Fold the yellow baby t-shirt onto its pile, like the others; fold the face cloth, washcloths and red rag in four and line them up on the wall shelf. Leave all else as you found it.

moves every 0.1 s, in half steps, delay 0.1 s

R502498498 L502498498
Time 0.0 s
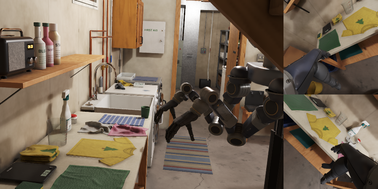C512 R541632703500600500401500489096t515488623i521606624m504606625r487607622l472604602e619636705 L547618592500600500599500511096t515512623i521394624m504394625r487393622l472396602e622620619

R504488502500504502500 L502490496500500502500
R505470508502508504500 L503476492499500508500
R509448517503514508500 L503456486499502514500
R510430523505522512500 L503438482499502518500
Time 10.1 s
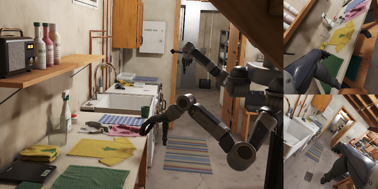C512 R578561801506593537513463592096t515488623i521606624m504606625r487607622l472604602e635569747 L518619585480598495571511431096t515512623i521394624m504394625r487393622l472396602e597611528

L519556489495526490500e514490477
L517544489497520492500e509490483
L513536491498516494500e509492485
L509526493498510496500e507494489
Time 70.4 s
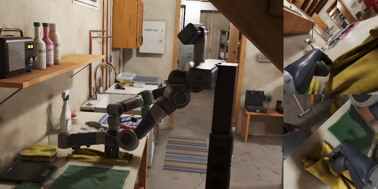C512 R471658634501591540498540409000t516546621i520560625m504557624r487555622l472557609e510596702 L419659647497586551489550414000t510449619i519443626m503441627r488448622l472446609e488620586

Rt499480503i501508500m500510501r500509500l500507500 Lt505527505i501488500m501492498r500490500l500487500
Rt499483503r500507500l500508500 Lt504523504i500489501m500493500r500492500l501492500
Rt499493500l500506500 Lt501509501i500496500m500497500l501496500
Rt500499500 Lt500501500
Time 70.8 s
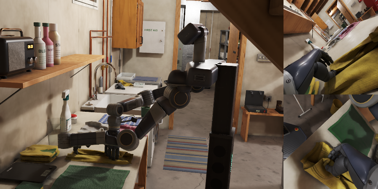C512 R471658634501591540498540409026t515526625i521567625m504568625r487566622l472567610e510596702 L419659647497586551489550414028t516476624i521432625m504432625r488434622l472432609e488620586

Li500501500
Ri500499500m500499500 Lt499498500i500501500m500501500
hold
Lt500499500
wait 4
R502482500498500502500 L502480496496500502500
R502464498494502502500e495484514 L503462492492498501500
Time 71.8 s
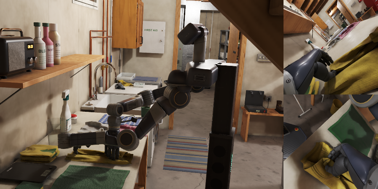C512 R471658634501591540498540409026t515526624i521567625m504567625r487568622l472570609e510596702 L419659647497586551489550414026t515474624i521433625m504433625r488432622l472431610e488620586

R506448502490504501500 L503448490488494499500e502494474
R509444513486506501500 L505444488488490499500e506494472
R515454533486512503500 L507454491488482497500
R522468552488518503500 L510472495490472495500
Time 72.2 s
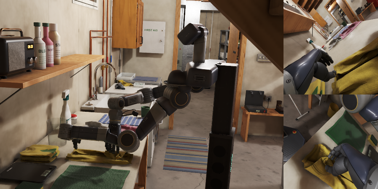C512 R472649634501594534495534406026t515526624i521567625m504567625r487568622l472570609e509593708 L418649644494590544493544410026t515474624i521433625m504433625r488432622l472431610e490620581

R525476560490520503500 L512480499490468495500
R525476560490520503500 L510478497490468495500
R524476558490520503500 L508478495492470495500
R524476558490520503500e537514569 L508480495492470495500
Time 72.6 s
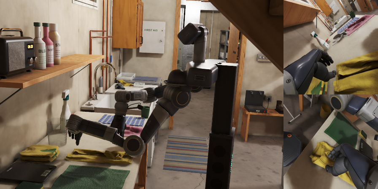C512 R477642646502597525481525405026t515526624i521567625m504567625r487568622l472570609e515597725 L420644643489593535514536408026t515474624i521433625m504433625r488432622l472431610e496625577

R524476558490520503500e541512567 L510480497491468493500
R526478558488520503500e547514564 L510478497491468493500
R525478560488520503500 L508478497490468495500
R525476560490520503500 L508480497490468495500
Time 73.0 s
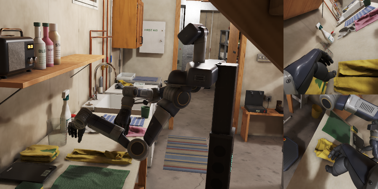C512 R482638658502599516466516407026t515526624i521567625m504567625r487568622l472570609e524600740 L421640641486596525537529412026t515474624i521433625m504433625r488432622l472430610e501627576

R526476558490520503500 L510480497492470495500e500498494
R524476558490520503500 L508478497492470495500
R524476558490520503500 L508478497490468495500
R524478556490520501500 L508480497490468495500
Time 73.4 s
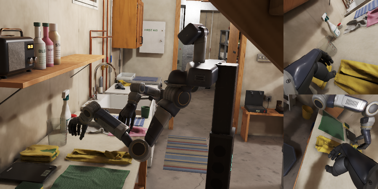C512 R487633670501600507451507413026t515526624i521567625m504567625r487568622l472570609e538604751 L422636640484597515558522421026t515474624i521433625m504433625r488432622l472430610e502628575

R520482546492516501500e554510528 L506484496492474495500
R515488533494512502500e539504519 L506488498496482496500
R509494517 L504494498498492498500
hold
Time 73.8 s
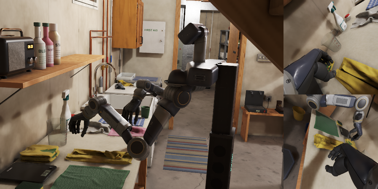C512 R491629680500600500441500419026t515526624i521567625m504567625r487568622l472570609e550607757 L423632639485599507573516433026t515474624i521433625m504433625r488432622l472430610e500627576

hold
L502498500
L502498500500498500500t500505500i500496500m500495500r500495500l500495500
L500504502498494498500t500512500i500488500m500488500r500489500l500488500
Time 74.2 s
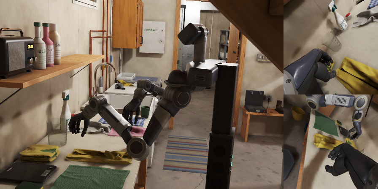C512 R491629681500600500440500420026t515526624i521567625m504567625r487568622l472570609e550607757 L423632639485599507573515434026t515474624i521433625m504433625r488432622l472430610e500627576

L496512506498488496500r500489500
L491520507499480492500
L487524509499474490500
L485526509497470490500
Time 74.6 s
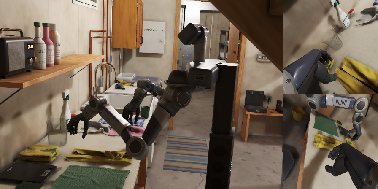C512 R491629681500600500440500420026t515526624i521567625m504567625r487568622l472570609e550607757 L422635640488599504580512441048t515485624i521421625m504421625r488421622l472419610e499627578

L485526509497470490500
L487526509497472488500
L485526509497472488500
L485528509499470490500
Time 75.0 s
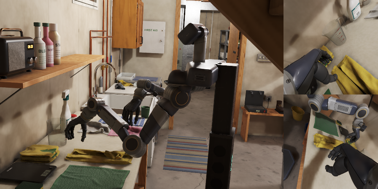C512 R491629681500600500440500420026t515526624i521567625m504567625r487568622l472570609e550607757 L419641642497600500591503460050t515486624i521421625m504421625r488420622l472419610e495626582

L487530509499472490500
L487534509497474492500
L487540507498478494500
L490548505500484496500e497500512
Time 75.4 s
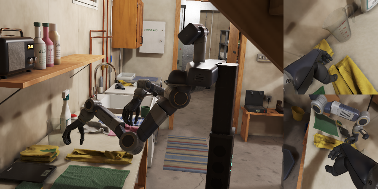C512 R491629681500600500440500420026t515526624i521567625m504567625r487568622l472570609e550607757 L416648644505600499598495480050t515486624i521421625m504421625r488420622l472419610e492624588

L494550504500490498500
L498542502498494500500
L502530500
L502514500
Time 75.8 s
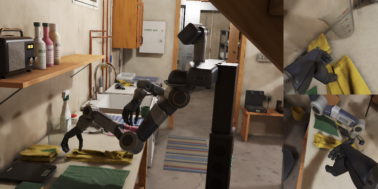C512 R491629681500600500440500420026t515526624i521567625m504567625r487568622l472570609e550607757 L414657645507600499599493488050t515486624i521421625m504421625r488420622l472419610e492625590

L502504498
hold
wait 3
L502500500
L502502500
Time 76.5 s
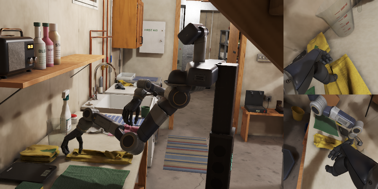C512 R491629681500600500440500420026t515526624i521567625m504567625r487568622l472570609e550607757 L414660645507600498599493489050t515486624i521421625m504421625r488420622l472419610e493626590

hold
L504502500
L504504500
hold
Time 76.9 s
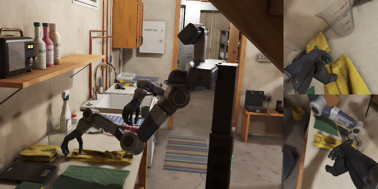C512 R491629681500600500440500420026t515526624i521567625m504567625r487568622l472570609e550607757 L414661645507600498599493489050t515486624i521421625m504421625r488420622l472419610e493626590

L502502498
L502502498
L502502498
L502502500
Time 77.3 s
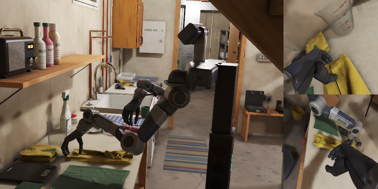C512 R491629681500600500440500420026t515526624i521567625m504567625r487568622l472570609e550607757 L414662645507600499599493489050t515486624i521421625m504421625r488420622l472419610e494626590

L502504500
hold
L502502500t500496500i500501500r500506500l500505500
Lt500492500i500504500m500502500
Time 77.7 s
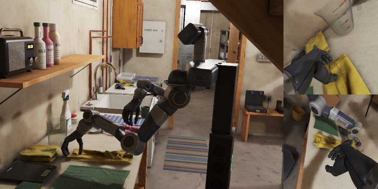C512 R491629681500600500440500420026t515526624i521567625m504567625r487568622l472570609e550607757 L414663645507600498599493489050t515486624i521421625m504421625r488420622l472419610e494627590

L502504498t501489499i500505500m500503500
Li500505500r500502500l500503500
L504504498t501492499i500507500m500504500r500503500l500503500
Lt500496500i500505500r500504500l500504500
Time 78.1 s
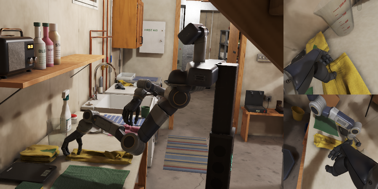C512 R491629681500600500440500420026t515526624i521567625m504567625r487568622l472570609e550607757 L414663645507600499599493489038t516476624i521423625m504424625r488426622l472424610e494627590

Lt500497500i500505500m500503500r500504500l500504500
Lm500503500r500504500l500504500
Lt499500500r500503500l500503500
L504506500r500503500l501503500
